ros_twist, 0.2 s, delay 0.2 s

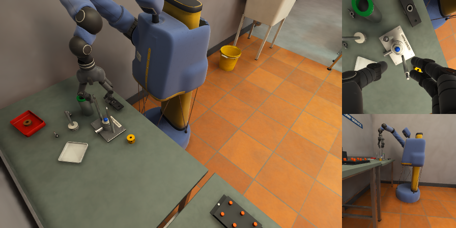R 532 223 1037, -1 1 -100, -91 41 2, 48, tips 0 -36 177, 15 34 178, -15 34 178. Base. Camera 690 932 1697, -42 -50 -76, -79 61 4

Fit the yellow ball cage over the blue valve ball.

twist: {linear: {x: -0.060, y: 0.147, z: -0.026}, angular: {x: 0.00, y: -0.02, z: 0.00}}
gripper: {position: 0.048}
thumb: {thumb_x: 0.000, thumb_y: 0.000, thumb_z: 0.000}
index: {index_x: 0.000, index_y: 0.000, index_z: 0.000}
middle: {middle_x: 0.000, middle_y: 0.000, middle_z: 0.000}
cmd_vel: {linear: {x: 0.000, y: 0.000}, angular: {z: 0.00}}
